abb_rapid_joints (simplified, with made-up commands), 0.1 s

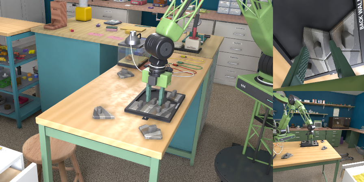R joints -8 38 108 0 34 149, 812 103 22, 0 0 -100, -63 78 0, 46. Torso joints 588. Base. Camera 1306 1069 554, -36 -84 -41, -93 37 6
MoveAbsJ [-7.8,38.4,107.8,0.0,33.9,149.1], v10, fine, tool0;
g_MoveTo 46.0;
Set_torso [587.8];
Set_base [0.0,0.0,0.0];

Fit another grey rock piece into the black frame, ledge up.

MoveAbsJ [-7.8,37.6,107.4,0.0,35.1,148.8], v60, fine, tool0;
Set_base [0.1,0.1,0.0];
